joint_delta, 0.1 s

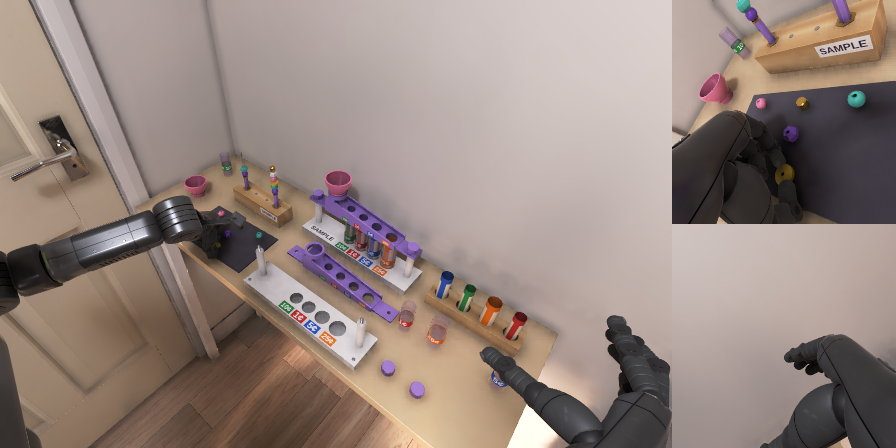R joints 0 32 3 131 -147 40 -105, 469 -215 337, 58 76 -29, 81 -53 24, 96, tips 15 -12 123, 21 106 124, 4 106 125, -13 107 122, -28 104 102. L joints -6 32 -4 104 -5 -79 70, 371 429 0, 2 2 -100, -56 -83 -3, 6, tips 18 -31 106, 18 -61 108, 6 -44 66, -10 -41 58, -21 -41 53. Torso joints 388. Base. Camera 189 -222 659, 47 56 -68, 77 -64 2

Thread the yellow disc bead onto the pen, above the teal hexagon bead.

L500500500501500499500494t500498498i501505498m500500500r499500499l500500500 B500500500
